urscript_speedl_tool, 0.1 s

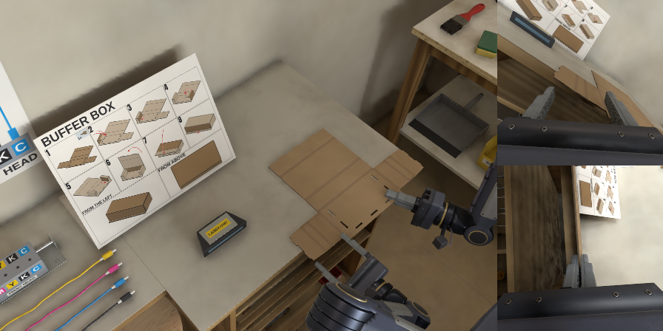R 375 1094 733, -91 0 41, 0 -100 -1, 3. L 214 1094 572, -67 0 75, 65 -50 58, 80. Base. Camera 1096, 1 80 60, 100 -2 0

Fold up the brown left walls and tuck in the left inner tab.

speedl(in_tool([0.000, 0.000, 0.000, 0.00, 0.00, 0.00]), a=5) # right
rq_move(255) # right
speedl(in_tool([0.028, -0.005, 0.063, 0.00, 0.00, 0.00]), a=5) # left
rq_move(84) # left
set_base([0.000, 0.000, 0.00])
